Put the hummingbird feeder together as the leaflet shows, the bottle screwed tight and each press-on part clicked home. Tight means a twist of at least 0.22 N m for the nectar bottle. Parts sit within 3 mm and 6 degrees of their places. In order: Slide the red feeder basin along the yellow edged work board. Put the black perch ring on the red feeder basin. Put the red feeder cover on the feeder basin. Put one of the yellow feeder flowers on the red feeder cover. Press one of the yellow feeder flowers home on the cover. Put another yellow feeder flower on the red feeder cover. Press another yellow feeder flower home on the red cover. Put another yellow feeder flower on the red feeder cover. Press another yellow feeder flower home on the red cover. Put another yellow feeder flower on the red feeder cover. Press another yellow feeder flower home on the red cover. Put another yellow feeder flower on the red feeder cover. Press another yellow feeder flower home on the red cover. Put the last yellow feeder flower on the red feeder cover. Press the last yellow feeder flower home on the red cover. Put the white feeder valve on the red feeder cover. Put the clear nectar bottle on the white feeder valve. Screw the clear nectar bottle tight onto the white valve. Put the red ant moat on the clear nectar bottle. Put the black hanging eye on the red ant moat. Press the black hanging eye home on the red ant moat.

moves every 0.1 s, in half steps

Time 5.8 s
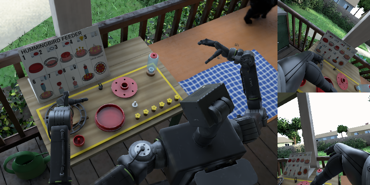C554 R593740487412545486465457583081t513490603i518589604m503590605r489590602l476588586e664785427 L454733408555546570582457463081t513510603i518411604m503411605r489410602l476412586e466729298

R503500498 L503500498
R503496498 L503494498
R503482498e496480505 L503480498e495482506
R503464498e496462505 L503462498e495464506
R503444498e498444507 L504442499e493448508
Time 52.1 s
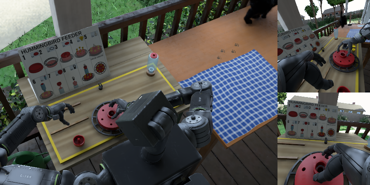C554 R488801437445583490482499598056t513504605i520573605m505574605r492534554l482533548e589753437 L442778412549587493485500401050t513492604i520429605m505430605r492466555l482467550e400719323

Rl500500501
Rl500500502
R502498499
hold
R504498499t500501500i500498500m500497500
R523496501500492497500t500507500i500492500m500492500
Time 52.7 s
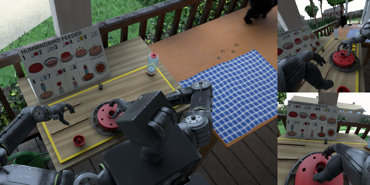C554 R488801437445583490482499598055t513505605i520573605m505573605r492534555l482533550e589753437 L442778412549587493485500401050t513492604i520429605m505430605r492466555l482467550e400719323

R546494501502484496500t499500500i500500499m500499500
R575490504504472492500t500512499i500495500m500495499r500500499l500500499
R599488507503464490500t500500499i500498500m500498500r500500501l501500500
R618486508505458489500t500503500i500495500m500495500
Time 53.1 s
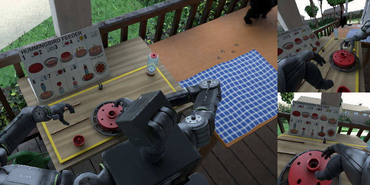C554 R497800438449585486471499596042t513513604i520568605m505568605r492534555l482533550e599747435 L442778412550587493485500401050t513492604i520429605m505430605r492466555l482467550e400719323

R625490508503454488500t500502500i500498500m500499500r500500501
R619502507505456489500t501521497i499491499m500491498r500500498l500500499
R602520507503462490500t500501500i500498500m500498500r500500499l499500500
R572536504502474493500t500506499i500496500m500496500
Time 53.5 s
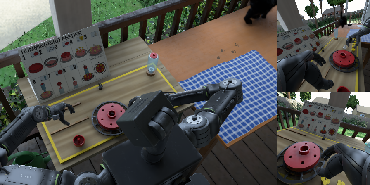C554 R515800439459588477450499586026t513523603i519561605m505561604r492534555l482533549e616736427 L442778412549587493485500401050t513492604i520429605m505430605r492466555l482467550e400719323

R544546503t499492501i501503500m500502501r500500501l500500501
R523538501500492497500i500502500
hold
R503510498
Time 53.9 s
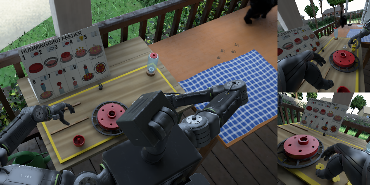C554 R521806440462589475444500583035t512516604i520563605m505563605r492534556l482533550e619735425 L442778412549587493485500401050t513492604i520429605m505430605r492466555l482467550e400719323

hold
hold
hold
hold
R500514500
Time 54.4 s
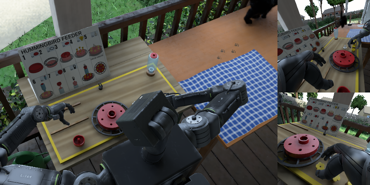C554 R521806439463589475444500583035t512515604i520564605m505563605r492534556l482533550e618735425 L442778412549587493485500401050t513492604i520429605m505430605r492466555l482467550e400719323

R500528500t500503500i500498500m500498500
R500530497t500506500i500496500m500495500e489510508
R502522499i500496500
Rt500505500i500496500m500495500
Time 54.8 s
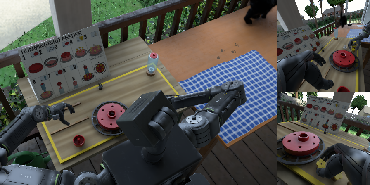C554 R521811440463589475444500583026t512520604i520560605m505559605r492534556l482533550e617737426 L442778412549587493485500401050t513492604i520429605m505430605r492466555l482467550e400719323

Rt500504500i500496500m500495500
Rt500499500i500496500m500495500
Ri500496500m500495500
Ri500496500m501500500
